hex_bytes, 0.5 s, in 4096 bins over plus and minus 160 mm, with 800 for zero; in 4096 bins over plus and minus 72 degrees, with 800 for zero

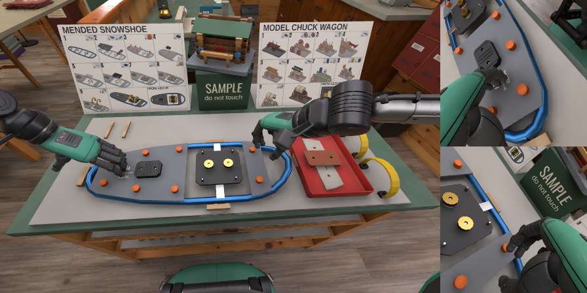R 124 355 280, 1 100 -1, -51 1 86, 34, tips 15 22 124, 24 71 125, 6 71 125, -10 40 66, -21 39 59. L -342 403 238, -24 97 -1, -97 -24 -6, 96, tips 15 29 114, 21 -122 114, 4 -122 115, -13 -123 111, -29 -119 90. Base. Head -3 43. Camera 1279, 1 78 63, 100 -1 0

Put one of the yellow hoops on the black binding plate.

3C95027D87EF8064D9A59800800800800800800800800800800800800800800800800800800800800800000800800800800800800800800800800800800800800800800800800800800
